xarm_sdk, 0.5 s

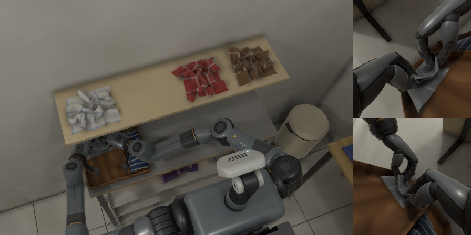R 562 317 43, 37 27 -89, 72 53 45, 1, tips 17 38 124, 24 56 125, 6 55 125, -13 55 121. L 586 395 44, 42 -19 -89, -82 34 -46, 8, tips 17 -35 123, 25 -59 124, 6 -60 124, -14 -59 121. Base. Camera -152 291 1501, 44 -19 -88, -34 -94 3
right.set_servo_cartesian([561.6, 316.6, 43.3, 153.1, 0.2, 126.4])
right.set_gripper_position(8)
right.move_thumb(16.9, 38.0, 123.6)
right.move_index(24.2, 55.5, 124.7)
right.move_middle(5.6, 55.4, 124.7)
right.move_ring(-13.3, 54.8, 121.1)
left.set_servo_cartesian([586.1, 395.0, 43.6, -152.4, -0.7, -112.7])
left.set_gripper_position(74)
left.move_thumb(17.1, -34.7, 123.3)
left.move_index(24.6, -59.5, 124.2)
left.move_middle(5.6, -59.7, 124.0)
left.move_ring(-13.7, -59.2, 120.7)
base.move(0.0, 0.0, 0.0)

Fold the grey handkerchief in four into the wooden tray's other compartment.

right.set_servo_cartesian([548.6, 314.4, 45.3, 153.1, 0.1, 126.4])
right.set_gripper_position(158)
right.move_thumb(16.9, 27.9, 123.3)
right.move_index(25.2, 65.8, 124.5)
right.move_middle(5.6, 65.3, 124.4)
right.move_ring(-14.2, 65.7, 121.1)
left.set_servo_cartesian([570.2, 395.9, 47.0, -152.7, -0.8, -112.7])
left.set_gripper_position(182)
left.move_thumb(17.0, -26.6, 123.8)
left.move_index(25.5, -66.5, 124.8)
left.move_middle(5.6, -66.9, 124.7)
left.move_ring(-14.6, -66.9, 120.7)
base.move(0.1, 0.0, 0.0)
